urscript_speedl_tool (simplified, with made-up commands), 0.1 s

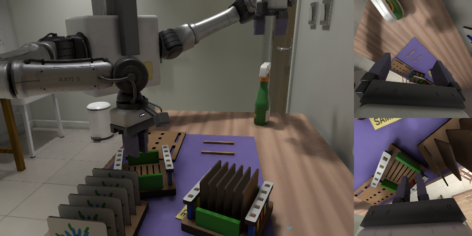R -103 272 590, 0 100 0, -59 0 -81, 18. L 312 34 990, 0 100 0, 39 0 -92, 94. Base. Camera 413, -1 32 95, 100 3 0

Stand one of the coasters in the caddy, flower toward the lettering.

right: speedl(in_tool([-0.019, 0.109, -0.012, 0.00, 0.00, -0.66]), a=5)
right: rq_move(207)
left: speedl(in_tool([0.000, 0.000, 0.000, 0.00, 0.00, 0.00]), a=5)
left: rq_move(0)
set_base([0.000, 0.000, 0.00])
